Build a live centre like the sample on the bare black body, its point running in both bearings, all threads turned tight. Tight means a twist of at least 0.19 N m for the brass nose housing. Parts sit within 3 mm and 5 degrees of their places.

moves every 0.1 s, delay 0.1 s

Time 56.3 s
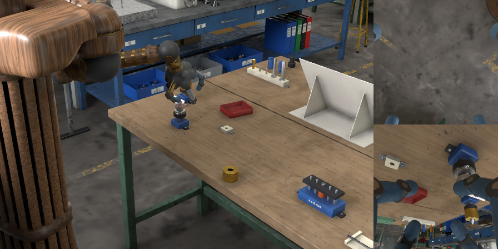C527 R498725751527581551457462582077t500452679i548500679m500548679r452500679e377684714 L316702818510599512552505415195t500610679i610500679m500390679r390500679e407645778

R520497456502508498500e511509502
R519499460493507504500e523498515
R519499462487506508500e533491523
R519500461485507510500e538491523
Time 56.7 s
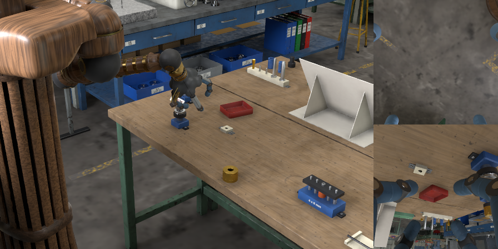C527 R506724733534581548466463586077t500452679i548500679m500549679r451500679e381689714 L316702818510599512552505415195t500610679i610500679m500390679r390500679e407645778

R521501456486508509500e542493521
R523502451488508508500e545497518
R523504449490508507500e546501514
R523506449492508506500e546504510
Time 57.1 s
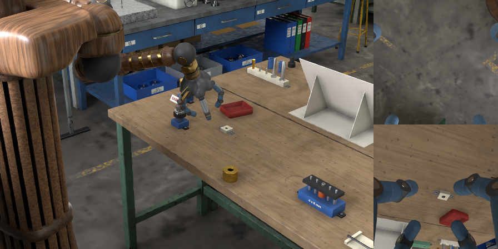C527 R515725713527592528480477595077t500452679i548500679m500549679r451500679e398686723 L316702818510599512552505415195t500610679i610500679m500390679r390500679e407645778

R523509449493509506500e546493513
R524511450493509506500e547484514
R523514451493508507500e550492508
R523517452493508508500e552503501
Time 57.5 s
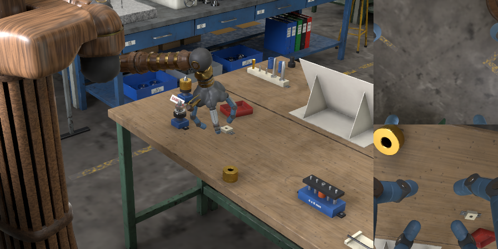C527 R525730691521596516494485599077t500452679i548500679m500549679r451500679e419683728 L316702818510599512552505415195t500610679i610500679m500390679r390500679e407645778

R522521453493508509500e552510495
R521526455493507510500e552501496
R518532461494506510500e547494497
R514535471495505509500e536501494
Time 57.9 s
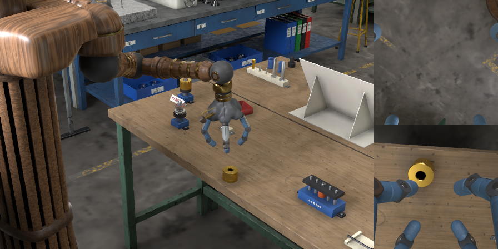C527 R534740671508600504506495600078t500451679i548500679m500549679r451500679e443685728 L316702818510599512552505415195t500610679i610500679m500390679r390500679e407645778

R508530483497503506500e519509493
R504522492498501502500e506510494
R500511497
R499503499
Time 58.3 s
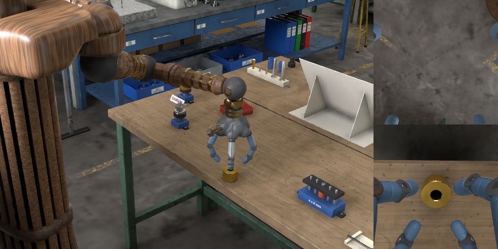C527 R537752664499600500510500599078t500451679i548500679m500549679r451500679e454686725 L317702818510599512552505415195t500610679i610500679m500390679r390500679e407645778

hold
R500500499500500500500
R500501499
R500507499
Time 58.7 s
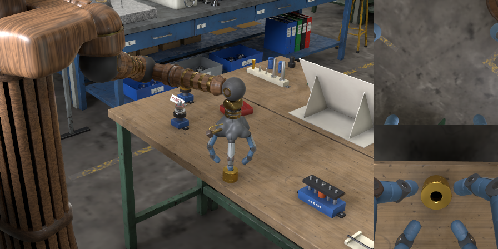C527 R537753664500600500510500599078t500451679i548500679m500549679r451500679e453687725 L316702818510599512552505415195t500610679i610500679m500390679r390500679e407645778

R500514500
R500521500
R500525499
R500522499e498508497
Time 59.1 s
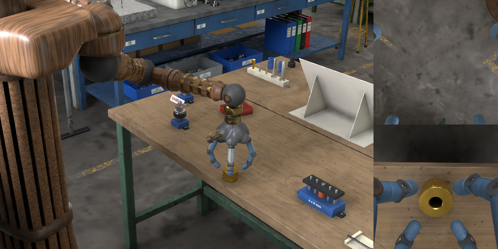C527 R537760665500600500510500599078t500451679i548500679m500549679r451500679e452690724 L316702818510599512552505415195t500610679i610500679m500390679r390500679e407645778

R500516499
R499508499
hold
hold
